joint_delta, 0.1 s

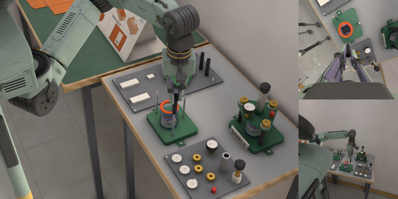R joints -31 117 69 108 -123 -99 -146, 574 -215 188, 0 0 -100, 88 -48 0, 11. Torso joints 590. Base. Camera 64 -927 1005, 37 62 -69, 86 -50 1

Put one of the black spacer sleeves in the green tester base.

R499495505508506506497498
